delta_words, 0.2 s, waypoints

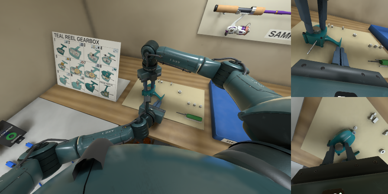R 20 418 439, 0 100 0, 87 0 49, 33. L 69 450 355, 43 34 84, 89 0 -46, 2. Base. Head -20 49. Camera 479, 0 75 66, 100 0 0

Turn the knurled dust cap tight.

R right 0 ccw 29 L right 0 tipaway 0 open 1 B500500500
